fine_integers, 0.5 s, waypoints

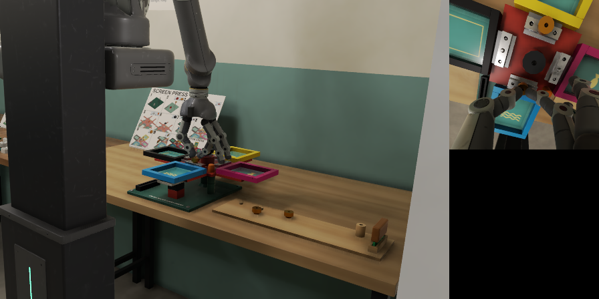R 473 105 937, 1 1 -100, 28 -96 0, 4, tips 0 -15 174, 30 95 176, 0 12 177, -30 95 176. Base. Camera -595 -775 1267, 79 57 -22, 59 -80 5
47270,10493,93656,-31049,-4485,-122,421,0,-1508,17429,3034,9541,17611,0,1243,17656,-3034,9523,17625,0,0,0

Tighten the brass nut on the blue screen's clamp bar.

46997,10718,93536,-28455,13210,-57,0,0,-804,17128,3034,9503,17628,0,-52,17062,-3034,9484,17643,-3,1,1
